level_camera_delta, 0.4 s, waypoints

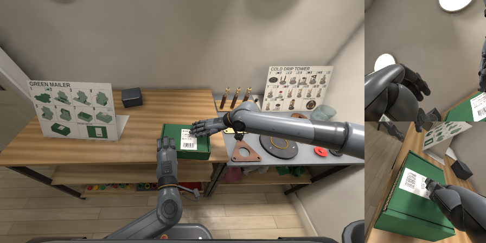R 134 555 380, 0 100 -2, -93 1 37, 23, tips 58 103 74, 33 140 100, 6 145 109, -22 144 97. L -51 483 287, -13 57 81, 8 82 -57, 35, tips 16 -21 123, 26 -73 125, 6 -72 125, -15 -73 121. Base. Head 0 49. Camera 1435, 0 75 66, 100 0 0

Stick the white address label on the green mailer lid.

R499486454499500498502i500503496m500505496r500500500 L415475508482498495510t500504500i500497500m500496500r500496500 B500500500
